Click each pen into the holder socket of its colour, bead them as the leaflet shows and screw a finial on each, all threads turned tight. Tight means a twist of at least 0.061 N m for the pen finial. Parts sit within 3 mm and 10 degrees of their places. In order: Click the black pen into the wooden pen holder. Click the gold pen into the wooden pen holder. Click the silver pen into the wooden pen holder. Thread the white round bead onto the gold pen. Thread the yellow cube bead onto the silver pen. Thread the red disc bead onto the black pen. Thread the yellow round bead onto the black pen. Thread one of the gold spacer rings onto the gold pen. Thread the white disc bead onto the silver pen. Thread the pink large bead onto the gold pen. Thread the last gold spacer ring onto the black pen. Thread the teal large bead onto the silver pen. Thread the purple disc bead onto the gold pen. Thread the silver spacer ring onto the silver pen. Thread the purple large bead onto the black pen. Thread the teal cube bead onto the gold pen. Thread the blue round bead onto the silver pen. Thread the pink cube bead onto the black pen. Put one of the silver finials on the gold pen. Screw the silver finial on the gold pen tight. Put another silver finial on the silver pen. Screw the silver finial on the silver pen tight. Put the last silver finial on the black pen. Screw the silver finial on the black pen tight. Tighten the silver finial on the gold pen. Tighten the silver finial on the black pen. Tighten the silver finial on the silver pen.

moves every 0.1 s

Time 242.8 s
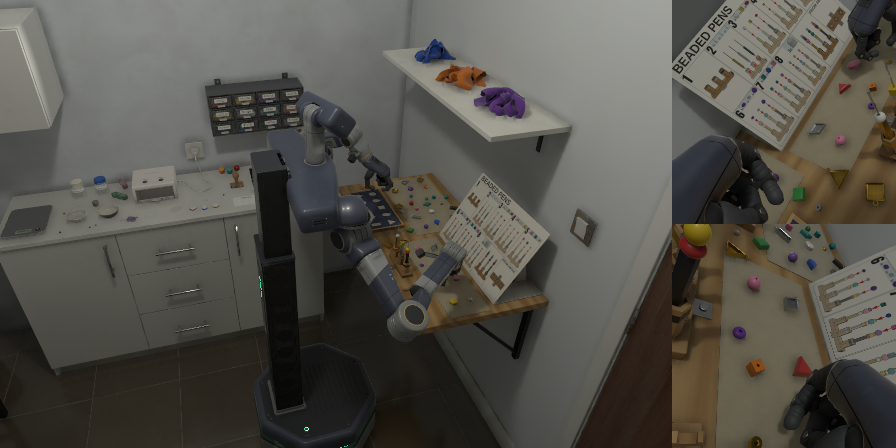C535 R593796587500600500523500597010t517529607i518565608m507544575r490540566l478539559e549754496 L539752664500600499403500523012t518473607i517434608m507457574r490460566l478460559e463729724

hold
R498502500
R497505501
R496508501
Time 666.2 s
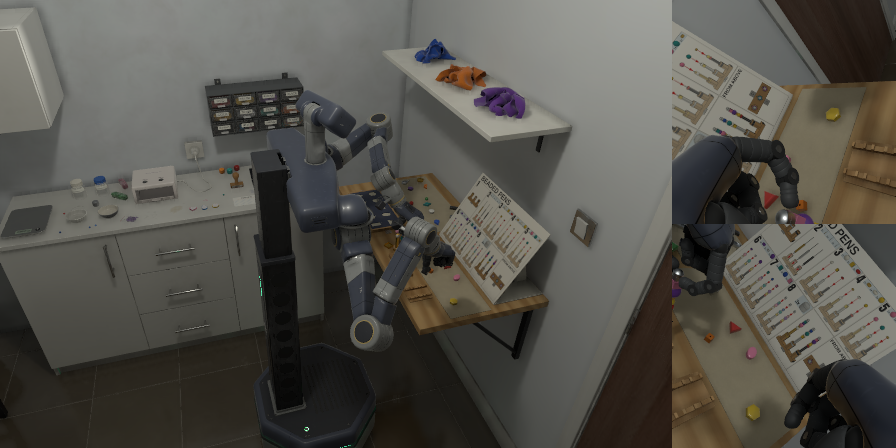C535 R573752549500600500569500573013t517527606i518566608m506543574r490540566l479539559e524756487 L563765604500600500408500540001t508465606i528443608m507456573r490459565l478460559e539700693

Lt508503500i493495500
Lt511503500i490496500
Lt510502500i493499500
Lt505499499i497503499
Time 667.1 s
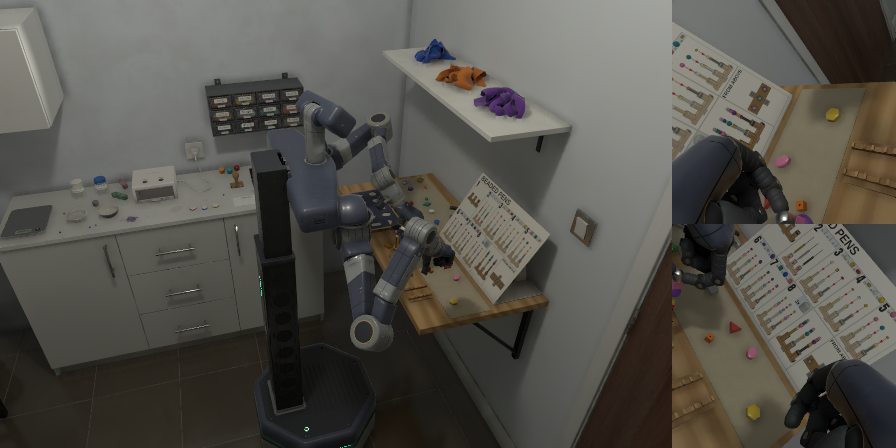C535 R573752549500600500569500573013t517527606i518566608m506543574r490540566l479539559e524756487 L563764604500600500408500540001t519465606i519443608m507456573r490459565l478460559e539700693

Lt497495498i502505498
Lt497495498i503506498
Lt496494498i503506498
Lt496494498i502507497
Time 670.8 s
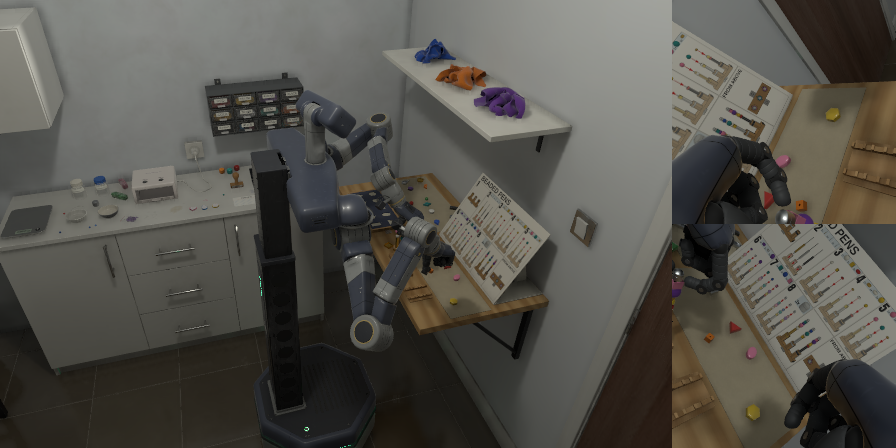C535 R573752549500600500569500573013t517527606i518566608m506543574r490540566l479539559e524756487 L563764604500600500408500540006t515468606i521438608m507456573r490459565l478461559e539700693

hold
L499500502i498500500
hold
hold
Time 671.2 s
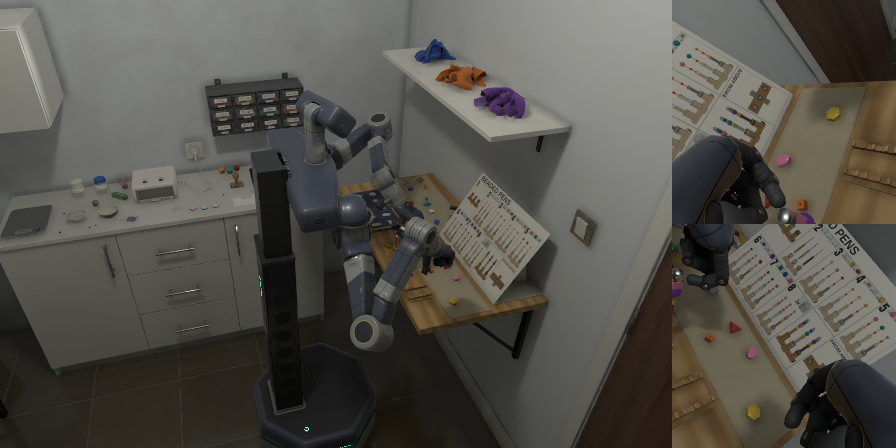C535 R573752549500600500569500573013t517527606i518566608m506543574r490540566l479539559e524756487 L563765605500600500408500540008t518470607i518437608m506456574r490459566l478461559e539700694

Lt500498500i500502500
Lt500495500i501505500
Li501505500
Li501506500
Lt500502500i501506500
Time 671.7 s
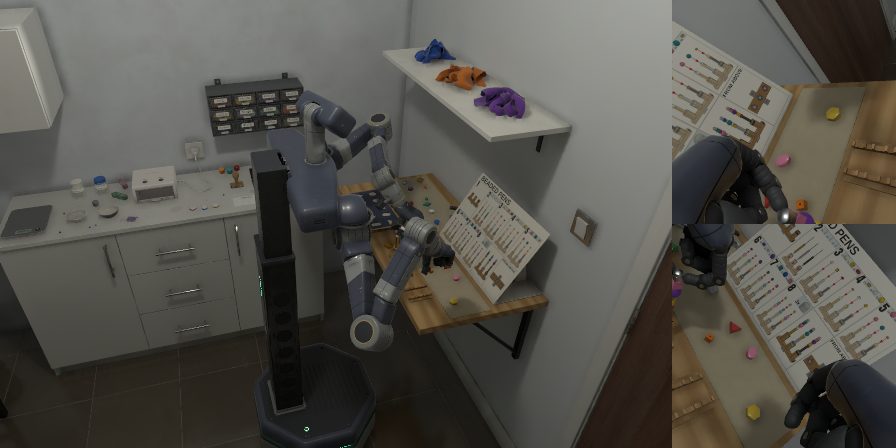C535 R573752549500600500569500573013t517527606i518566608m506543574r490540566l479539559e524756487 L563765605500600500408500540002t518466607i519441609m506456574r490459566l478461559e539700694

Lt500501499i500502499r500500499
Lt500498497i500503497m500500497r500500497l501499498
Li500502497
L498499501t500495498i500504498m500500497r500500497l501499497
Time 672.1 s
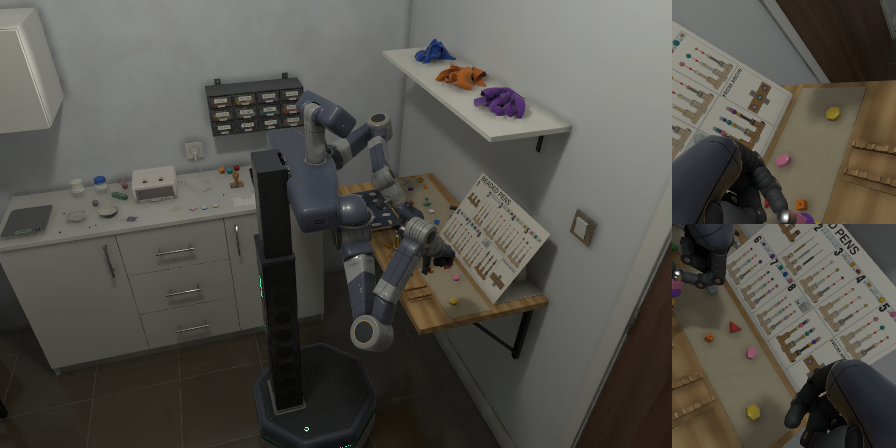C535 R573752549500600500569500573013t517527606i518566608m506543574r490540566l479539559e524756487 L563765605500600500408500540001t518466605i518443608m506456571r490459564l479460558e539700694

Lm500500497r500500497
Lt500497500m500500497l500500498
Li501504498m500500497r500500497l500500498
Lm500500497l500500498
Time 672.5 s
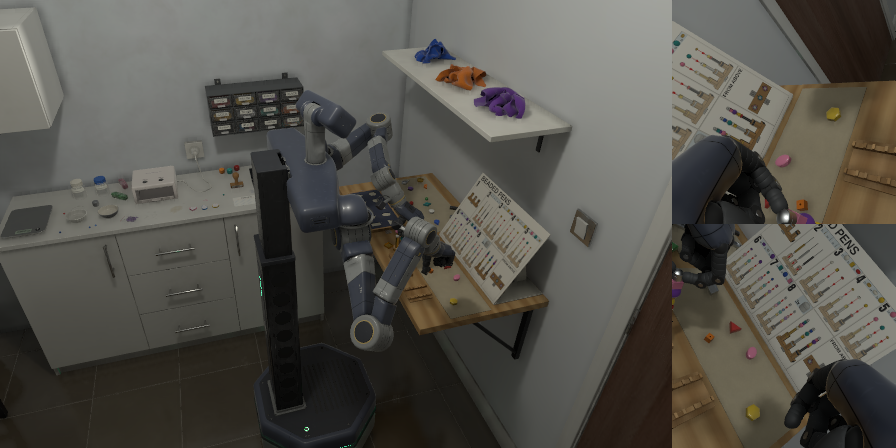C535 R573752549500600500569500573013t517527606i518566608m506543574r490540566l479539559e524756487 L563765605500600500408500540001t518466606i518443608m506456568r490459560l479460555e539700694

hold
Lm500500498r499499498l500499498
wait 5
Li500502499m500500501r500500501l500500501
Lt500501500i500497500m500500502r500500502
Lt500503500i500495500m500500503r500501503l500501502
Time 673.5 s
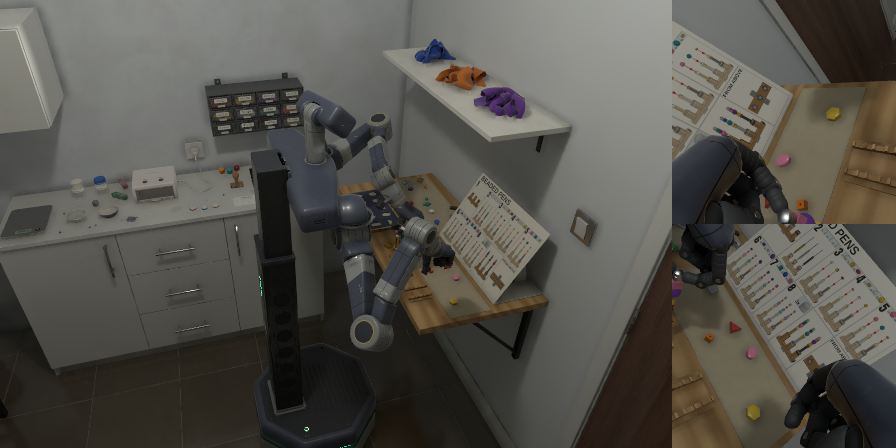C535 R573752549500600500569500573013t517527606i518566608m506543574r490540566l479539559e524756487 L563765605500600500408500540002t518466606i518442608m506456566r490459559l478459553e539700694

Lm500500503l501501502
Lt501502500m500500503r500500502
Li499499500r500500502l501500502
Li499500500m500500502
Lt501498500i500503500r500500502
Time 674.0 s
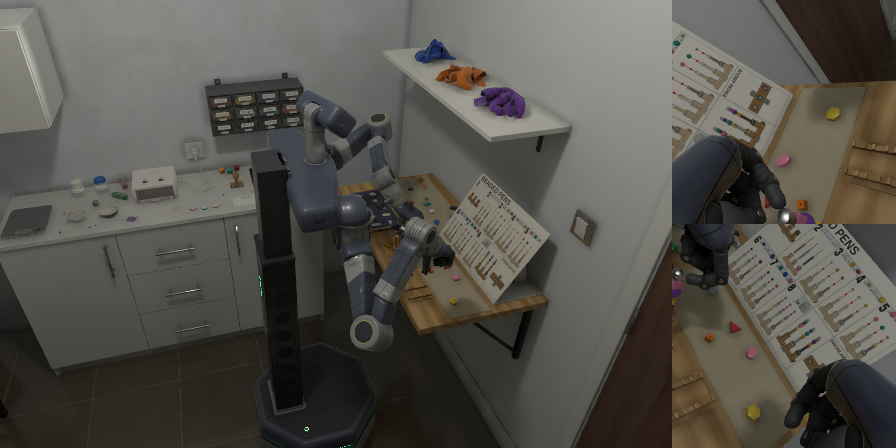C535 R573752549500600500569500573013t517527606i518566608m506543574r490540566l479539559e524756487 L563764605500600500408500540006t518468606i518438608m506456570r490460563l479460557e539700694

Lt501496499i501506499l500500501
Lt500493498i501508498m500500501
Lt499494498i501507498
hold
Lt498496499r500500501
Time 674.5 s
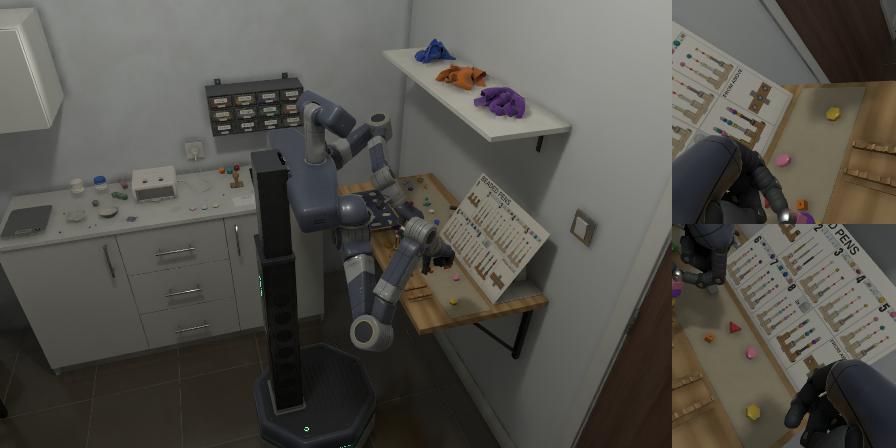C535 R573752549500600500569500573013t517527606i518566608m506543574r490540566l479539559e524756487 L563764605500600500408500540000t518465606i519442608m506457571r490459564l478460557e539700694

Lt498495499i502505498m500500501
Lt497495498i503506498l500500501
Lt497494498i503506498
Lt497494498i503506498
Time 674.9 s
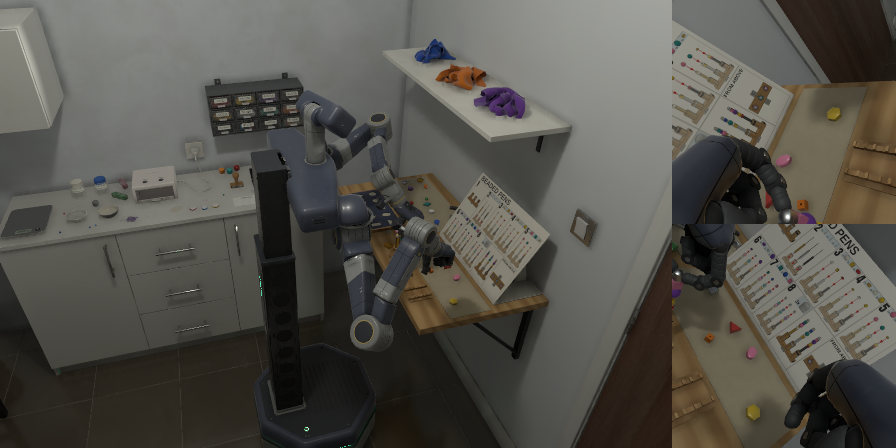C535 R573752549500600500569500573013t517527606i518566608m506543574r490540566l479539559e524756487 L563764605500600500408500540000t515464607i522443609m506457572r490459565l478460558e538700694

Li502507497
Lt498493498
Lt499495499i499506498
Lt498498499i500502499
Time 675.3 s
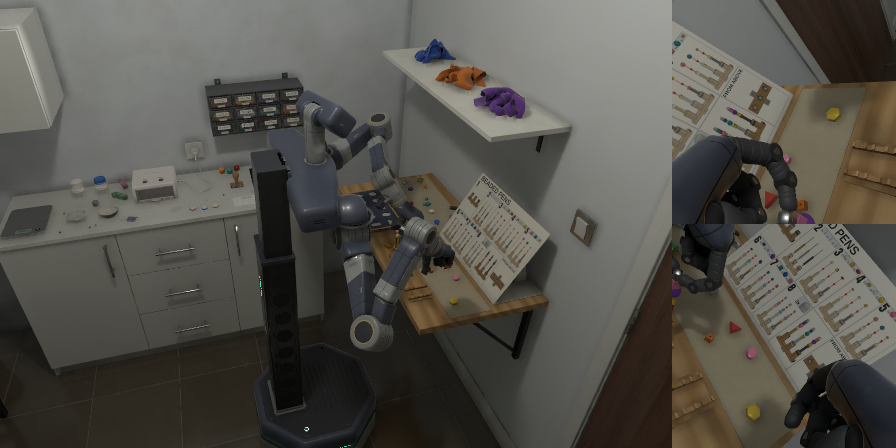C535 R573752549500600500569500573013t517527606i518566608m506543574r490540566l479539559e524756487 L563764605500600500408500540000t512463607i526445609m506457572r490459565l478460558e539700694

Lt496501499i502499499
Lt496502499i503497499
Lt499503500i501496500
Lt504503500i497495500
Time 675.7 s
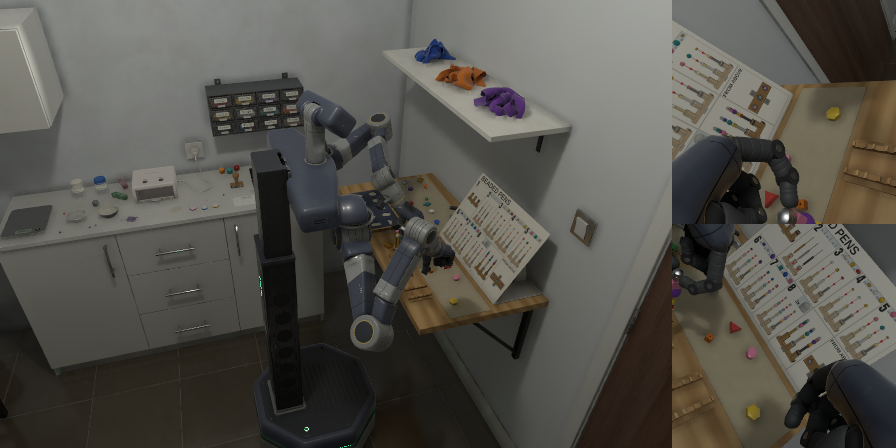C535 R573752549500600500569500573013t517527606i518566608m506543574r490540566l479539559e524756487 L563765605500600500408500540000t508465606i528442608m506457572r490459565l478460558e539700694

Lt508503500i493496500
Lt509503500i492497500
Lt499500500i500500501
Lt501502500i498499500m500500502r500500501
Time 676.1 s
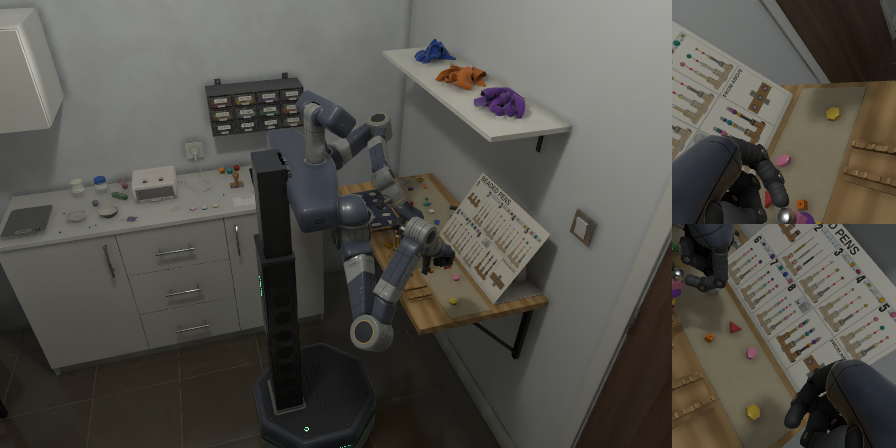C535 R573752549500600500569500573013t517527606i518566608m506543574r490540566l479539559e524756487 L563765605500600500408500540005t516468606i521438608m506457572r490459565l478460558e539700694

Lt502502500i497498499l501500501
Li495498499
Lt502501500l501501501
hold
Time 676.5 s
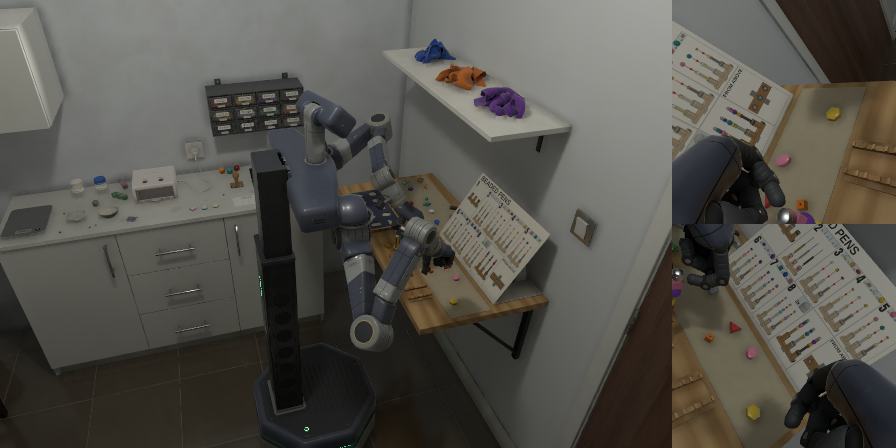C535 R573752549500600500569500573013t517527606i518566608m506543574r490540566l479539559e524756487 L563764605500600500408500540008t518469606i518436608m506457574r490459566l479461559e539700694

hold
L499500501500499500500
L498500501500489500500
L497499500500475500500e514492474
L497499500501468500500
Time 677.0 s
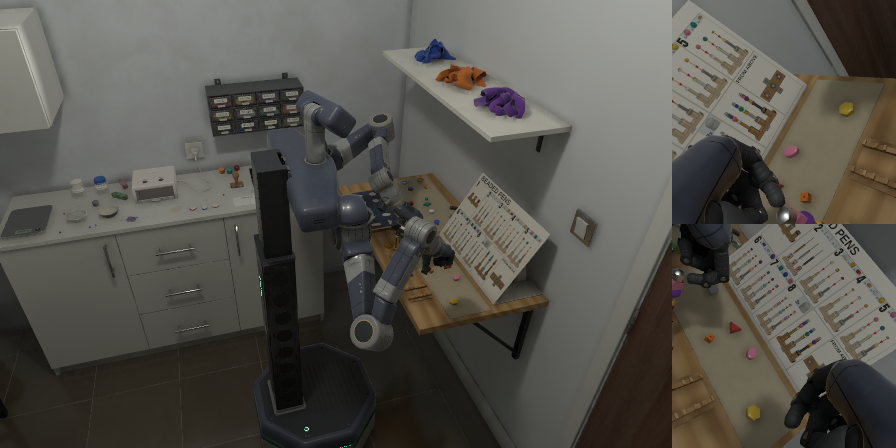C535 R573752549500600500569500573013t517527606i518566608m506543574r490540566l479539559e524756487 L563765605499600500403500522008t518469606i518436608m506457574r490460566l479461559e542698688

L498499500501467499500
L498500500500467500500e514495463
L498500500500468500500
L498499501501479500500
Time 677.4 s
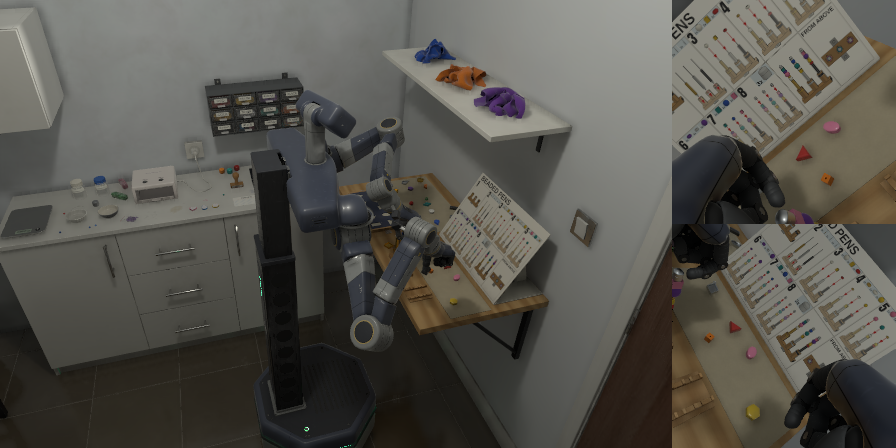C535 R573752549500600500569500573013t517527606i518566608m506543574r490540566l479539559e524756487 L562765604500600500404500473008t518469606i518436608m506457574r490460566l479461559e548697673

L498499501501492500500
hold
L498500501
Lt500498500i500502500
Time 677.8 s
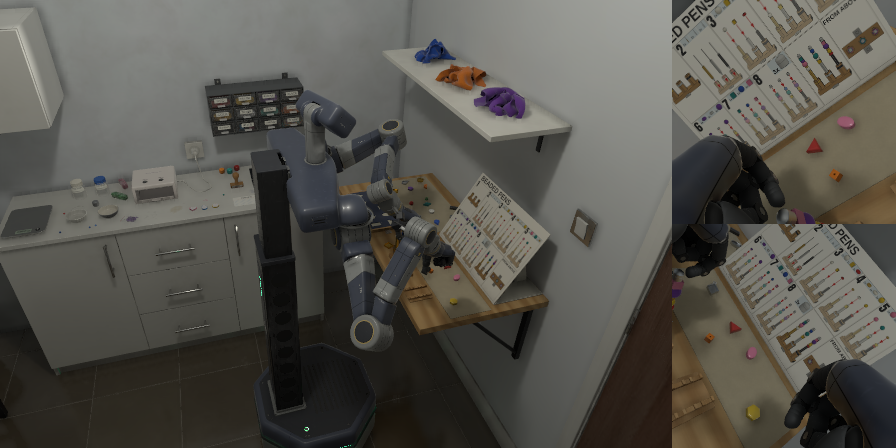C535 R573752549500600500569500573013t517527606i518566608m506543574r490540566l479539559e524756487 L562764605500600500406500466008t518469606i518436608m506457574r490460566l479461559e549697670

L499500500t500495500i500505500
L499501499
L499501500i501505500
Lt500500501i501505500
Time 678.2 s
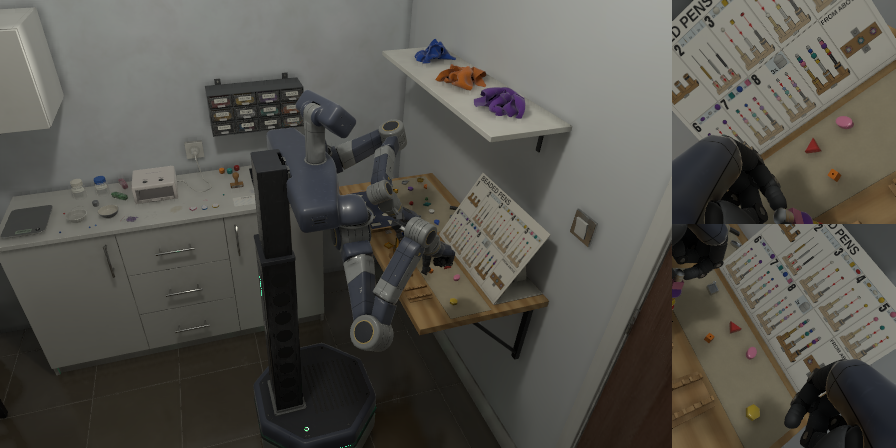C535 R573752549500600500569500573013t517527606i518566608m506543574r490540566l479539559e524756487 L562765604500600501406500466002t518465606i518440608m506457574r490460566l479461559e549697670

Lt500498498i501505498m500500499
Lt501491494i502510494m500500497r500500497l500500498
Lt502484490i503514490
Lt502485491m500500497r500500497l501500497
